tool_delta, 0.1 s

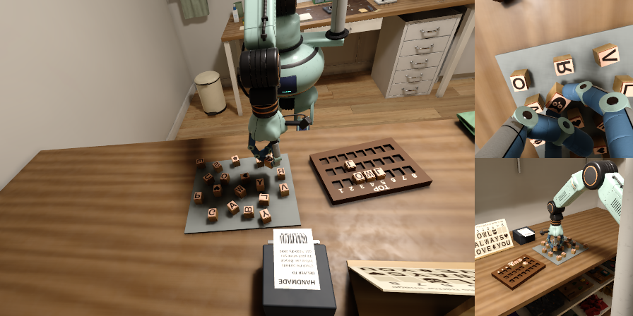R 10 465 480, 0 100 0, -69 0 -73, 29, tips 0 28 103, 18 9 147, -18 9 148. Camera 1356, -12 68 72, 98 17 0

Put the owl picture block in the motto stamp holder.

R536478488500500457485t500500499i489499496m511499496
